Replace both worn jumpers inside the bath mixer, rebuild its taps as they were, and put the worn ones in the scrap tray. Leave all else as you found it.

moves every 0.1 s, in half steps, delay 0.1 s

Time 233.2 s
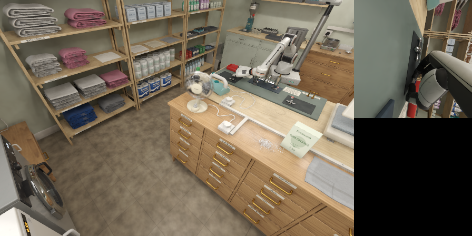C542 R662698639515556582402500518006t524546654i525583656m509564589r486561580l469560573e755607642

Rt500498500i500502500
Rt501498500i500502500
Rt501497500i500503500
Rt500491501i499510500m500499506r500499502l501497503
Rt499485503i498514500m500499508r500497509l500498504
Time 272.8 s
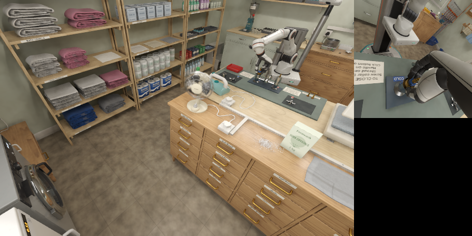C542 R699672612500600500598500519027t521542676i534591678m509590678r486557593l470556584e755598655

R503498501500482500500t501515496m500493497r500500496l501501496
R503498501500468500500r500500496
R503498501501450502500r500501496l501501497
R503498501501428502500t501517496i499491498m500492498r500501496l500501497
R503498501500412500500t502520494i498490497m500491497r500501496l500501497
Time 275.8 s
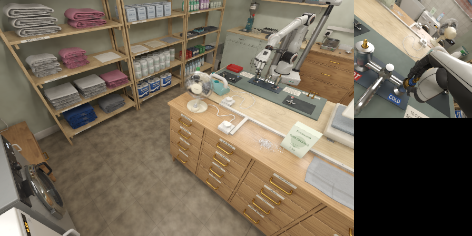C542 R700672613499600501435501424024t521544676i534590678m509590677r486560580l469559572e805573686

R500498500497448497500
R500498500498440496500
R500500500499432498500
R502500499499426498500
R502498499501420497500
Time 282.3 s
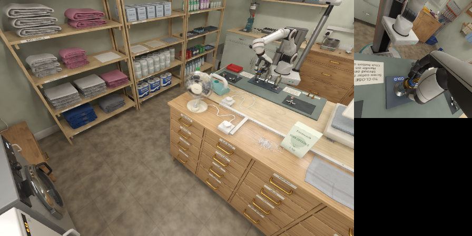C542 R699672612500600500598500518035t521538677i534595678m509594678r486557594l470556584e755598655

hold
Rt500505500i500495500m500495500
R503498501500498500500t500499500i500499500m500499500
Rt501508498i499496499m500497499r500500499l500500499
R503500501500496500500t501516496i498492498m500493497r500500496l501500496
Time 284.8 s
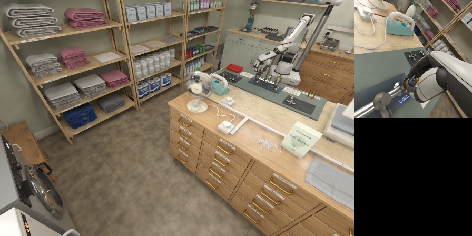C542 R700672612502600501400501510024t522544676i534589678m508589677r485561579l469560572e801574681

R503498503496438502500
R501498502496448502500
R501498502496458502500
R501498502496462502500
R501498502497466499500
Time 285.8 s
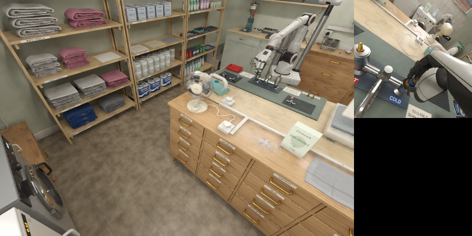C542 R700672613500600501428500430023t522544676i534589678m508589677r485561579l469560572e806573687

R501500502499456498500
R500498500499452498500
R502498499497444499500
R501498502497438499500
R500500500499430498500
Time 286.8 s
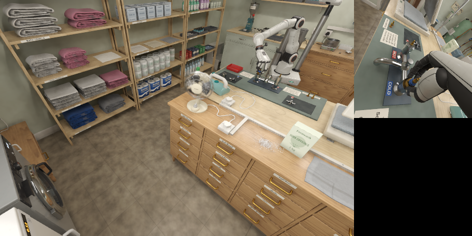C542 R699672613498600500544500410024t521544676i534589678m508589677r485561579l469560572e778579676

R502498499503422497500
R502498499503438497500
R502498499503462497500
R502498499504484498500
R502498499502496499500
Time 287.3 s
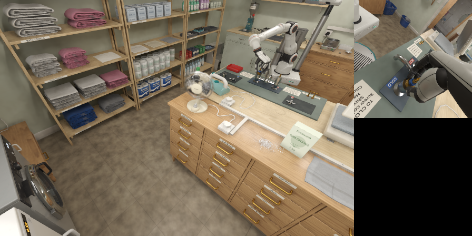C542 R699672612500600499585500448024t521544676i534589678m509589677r485561579l469560572e762588667

hold
R503498501t501520494m499491497
R504498500500502500500t500510498i499495499m500496499
Rt500499500i500501500m501500500
R503498501500506500500m500501500
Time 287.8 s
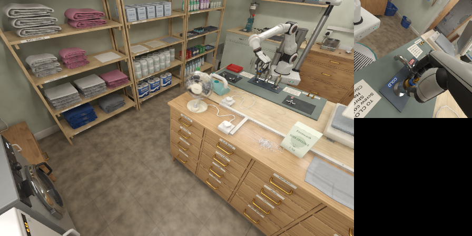C542 R699672612500600500585500448025t520543677i534589678m509589678r485561579l469560572e761589667

R503500501500510500500t500499500i500502500m500502500
R503500501500520500500t500499500i500502500m500502500
R503500501500532500500t500498500i500504500m500504500
R503498503501554502500t500498500m500503500
R503496503501576502500t501498499
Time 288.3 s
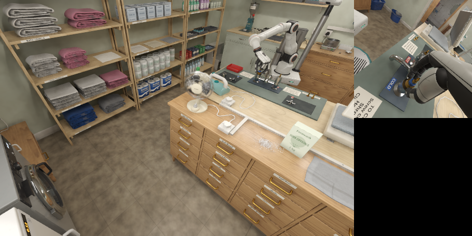C542 R699672612501600501573500432032t520539677i534593678m509593678r485561579l469560572e764587669

R503496503499588503500t501499500i500501500r501499502l500499502
R502496504497590503500t501500500l499499502
R503496503497588503500r501497509l500498506
R503496503497584503500i499500500r500498506l501497509
R503496503497578503500l502498508
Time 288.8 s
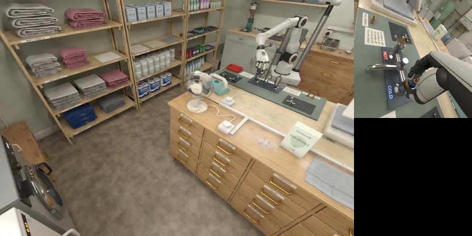C542 R700672612502600501501501400035t521538677i534594678m509594678r487558585l468558576e784577679

R503496501498572505500r500498505l501500504
R503498501500564504500l501500502
R503498501500556504500l501500502
R501498502500550504500r499500503
R502496499501546502500r499501502l500499502
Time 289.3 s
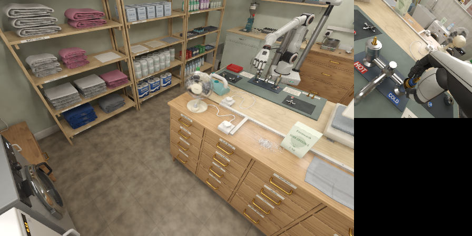C542 R700672613501600500442501419035t521538677i533594678m509594678r487556591l470556583e801573685

R502498499501540502500
R500498500501538502500r500501501
R501498502501536502500
R500496500501534502500
R502498499501534502500
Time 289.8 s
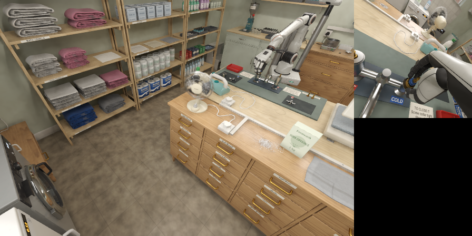C542 R700672613501600499416501446035t521538677i533594678m509594678r486557593l469555585e807573687

R500500500501536502500
R500500500503540501500
R500498500502544499500
R499498498501552502500
R499498498501562502500
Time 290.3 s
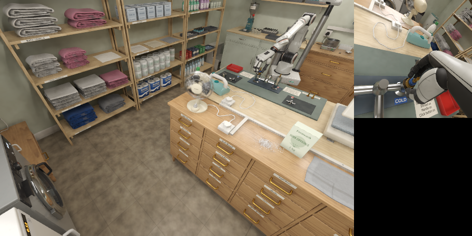C542 R700672613501600499402501482035t521538677i533594678m509594678r486557594l469555585e807573687

R499498498503572501500
R500500500502584499500
R497500499502594499500
R497500499504598498500
R499502498503598497500
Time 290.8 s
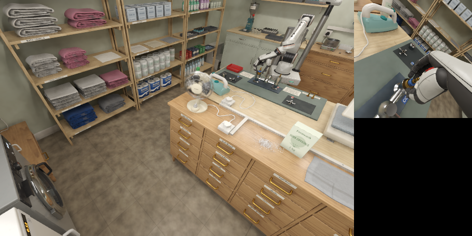C542 R700671612499600498417500556035t521538677i533594678m509594678r486557594l469555585e797575676

R502502499501598497500
R500502500501602497500
R500502500501602497500
R500502500500604496500
R500502500500602496500
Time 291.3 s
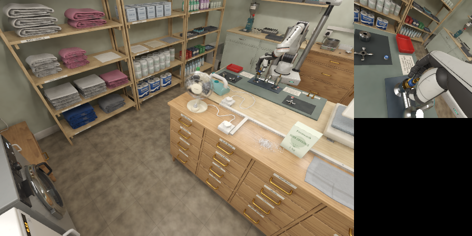C542 R700671612498600500499500600035t521538677i533594678m509594678r486557594l469555585e778585655

R499502503498600496500
R501502502498602496500
R501500502499600498500
R500500500497590499500
R501500502497580499500
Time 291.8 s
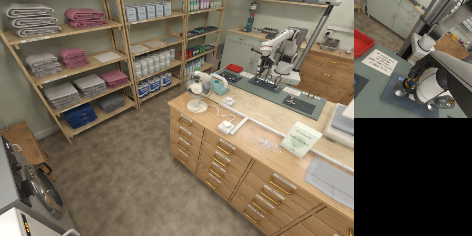C542 R699672612499600501581500559035t521538677i533594678m509594678r486557594l469555585e760598649

R502498504497566497500
R501498502496546500500
R501496502496524500500
R503496501
hold
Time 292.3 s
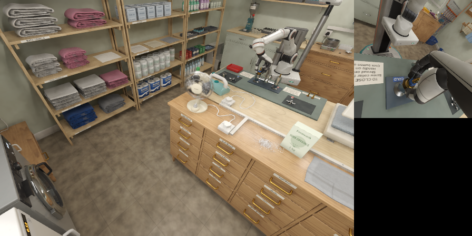C542 R699672612500600501598500517035t521538677i533594678m509594678r486557594l469555585e755598655

hold
Rt500503500i500497500m500497500
Rt500505500i500495500m500495500
Rt500505500i500495500m500495500
R501498502500498500500t500504500i500495500m500495500
Rt500503499i500498499m499498499
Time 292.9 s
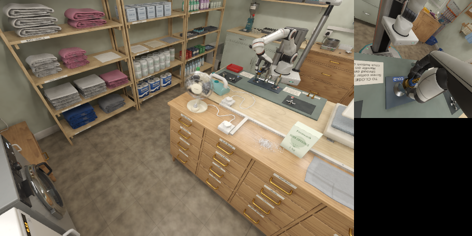C542 R699672612500600500598500518028t521541677i533591678m509591678r486557594l469555585e755598655

R501498502501496502500t501512497i499494498m499495498r500501497l501501497
R501498502501494502500t502520494i499490497m499491496r500500496l501501496
R503498501500490500500t502522494i498489497m500490496r500500496
R503498501500476500500i498488497m500489496r500500496l501501496
R503498501500460500500t502522493r500500496
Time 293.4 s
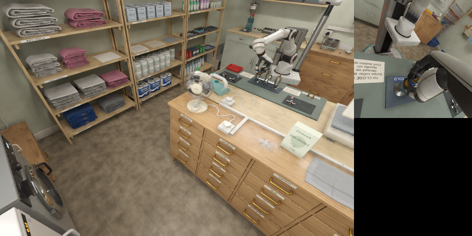C542 R699672612500600500597500523024t522543676i534589678m509589678r486557590l470556581e756598654

R503498501500440500500r500501496l501501497
R503498501501424502500r500501496l500501497
R503498501501410502500
R501498502503402501500t501521494r499501496l500501497
R501498502503398501500
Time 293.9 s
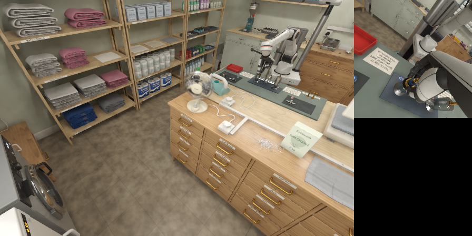C542 R699672612500600499567501575024t522544676i533589678m509589678r486558584l470558576e761596649

R503498501503396501500r499501497l500501497
R503498501501398502500
R503498501501400502500t502522493r500502498l500501498
R501498502499402503500
R501498502499398503500
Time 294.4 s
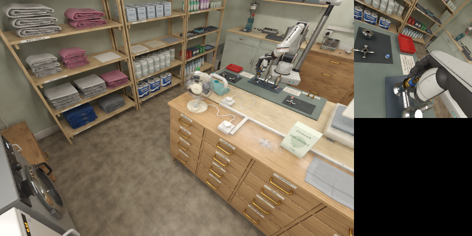C542 R700672612501600500475500597024t521543676i533589678m509589678r486559580l469559573e780584656

R503498503499400503500
R503498501499404503500
R502498504499406503500
R503498503496406502500
R503498503496414502500
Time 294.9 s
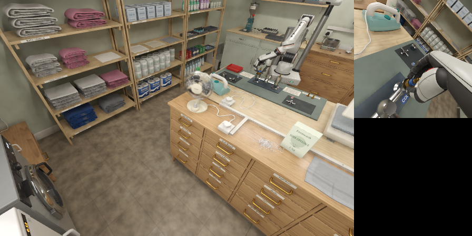C542 R700672612501600501406501535024t521543676i533589678m509589678r486560580l469560572e798574677

R503498503498426501500
R501498502498440501500
R501498502496450502500
R501498502496458500500
R501498502497464499500
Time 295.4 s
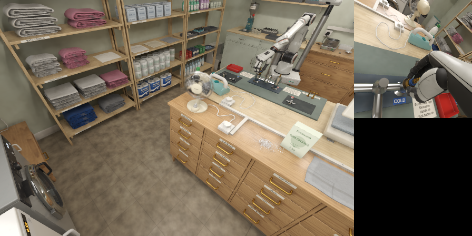C542 R700671612500600501405500468024t521544676i533589678m509589678r486560580l469560572e807573687

R501498502499466498500
R503500501500466500500
R501500502498466501500
R501498502497466499500
R501498502499462498500
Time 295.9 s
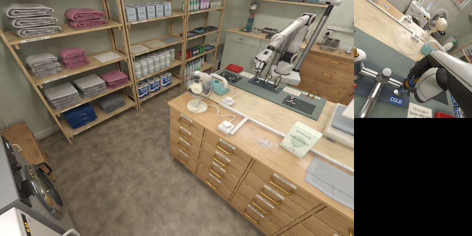C542 R700671613499600501421500438024t521544676i533589678m509589678r486560580l469560572e807573687

R501500502499458498500
R503500501499454498500t503521494i498488496r500501499
R503498501500450500500
R501500502500444500500
R501498502499438498500
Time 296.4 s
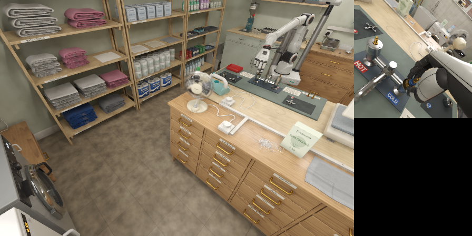C542 R700671613500600500453500412024t521544676i533589678m509589678r486561579l469560572e801574684

R501498502501430497500
R500500500502422499500
R502500499501416497500
R503498501501414497500
R500500500501412497500
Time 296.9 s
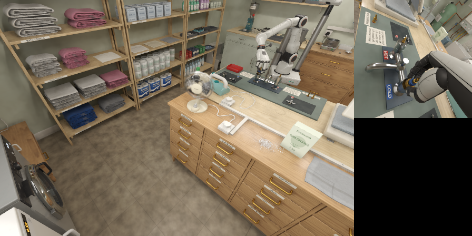C542 R700671612499600500520500402024t521543676i533589678m509589678r486561579l469560572e782578678

R500500500501410497500
R500500500503422497500
R500498500504440498500
R502498499504460498500
R503496501
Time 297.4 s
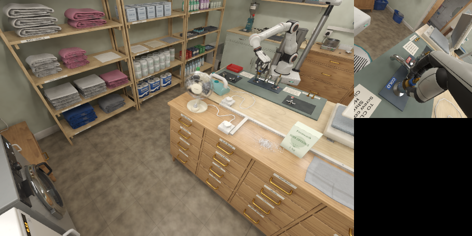C542 R699671612499600499581500442024t521543676i533589678m509589678r486561579l469560572e763587668

R503492501
R503490501
hold
R501496502
hold
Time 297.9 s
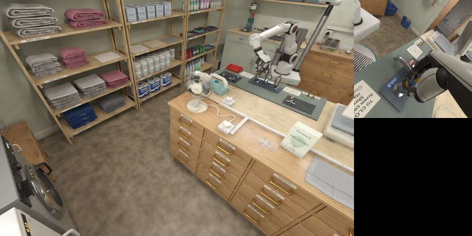C542 R699670612500600500585500448024t521543676i533589678m509588678r486561579l469560572e762589667

hold
R503496501
R503484501
R503472501
R498460505498506501500
R489458511500516500500
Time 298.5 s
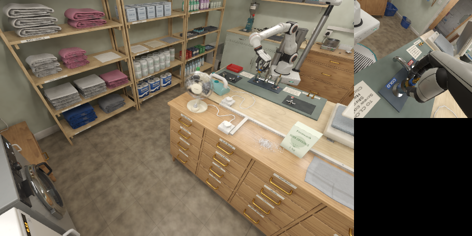C542 R699667612500600500585500448024t521543676i533589678m509588678r486561579l469560572e762589667

R469472524500526500500
R448494536500534500500
R431512547500536500500
R422524553498536501500
R419532555499536503500
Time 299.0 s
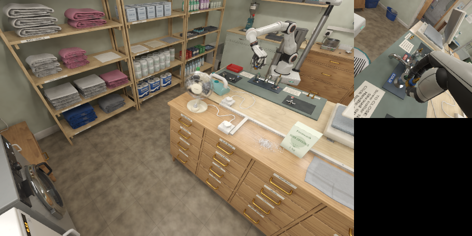C542 R688663620501600501570500428024t521543676i533589678m509588678r486561579l469560572e759589671

R419534556499536503500
R420534554499536503500
R420534554502536504500
R420534554502538504500
R420536554500538504500
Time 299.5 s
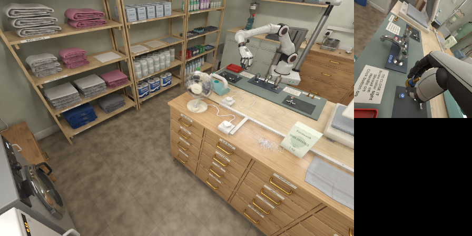C542 R666672634502600500541500409024t521543676i533589678m509588678r486561579l469560572e748596678

R422540553500536504500
R431544547500536504500
R446546537500536504500
R463544526500536504500
R482538514500538504500
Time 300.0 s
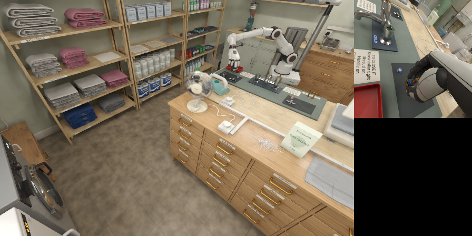C542 R646684647502600500507500400024t521543676i533588678m509588678r486561579l469560572e740604684

R496528506500536504500
R501518502500528504500
R503512501502518504500
R503506501
R503504501501502502500
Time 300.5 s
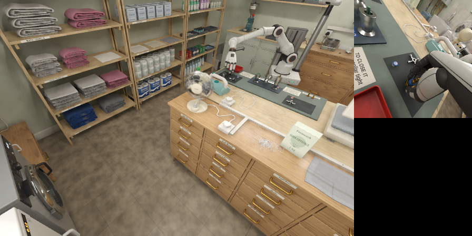C542 R643692649501600500479500402024t521543676i533588678m509588678r486561579l469560572e745599685

R503502501
hold
R502498499500500500500
hold
hold
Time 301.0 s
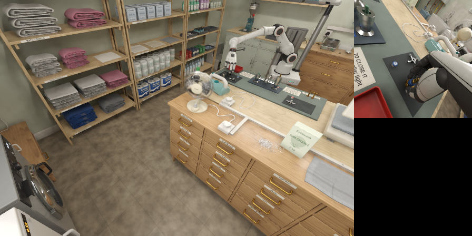C542 R644692649500600500477500403024t521543676i533588678m509588678r486561579l469560572e745599685

hold
R503500501t501519495i499491497m500492497
R503502501t501508498i499496499m500496499
Rt500499500i500501500m500501500
Rt500499500
R502500499t500499500i500502500m500502500
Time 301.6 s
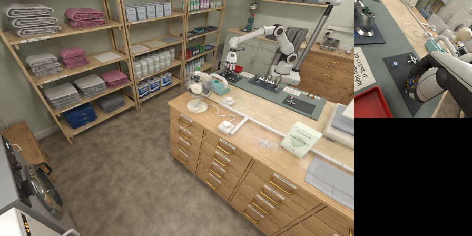C542 R644692649500600500478500403026t521541677i534589678m509589678r486561579l469560572e745599685

R502496499t500499500i500502500m500503500
R502486499t500496500i500505500m500505500r500500501l500500501
R503474501501500502500t500490500i500510500m500511500r500499502l500499502
R503452501t500486500i500515500m500515500r500497509l501497507
R504434498t500485500i500516500m500516500r500498506l501497509
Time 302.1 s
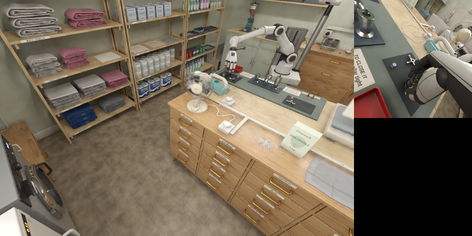C542 R644688649500600500478500403042t521534677i534597678m509598678r486560581l468559574e746598685

R506422498500504500500r500496507l501499505
R510422494500508500500r500498505l500500504
R530434479500514500500
R553452461499520498500r500500503
R573464445500520500500r500501502l501500502
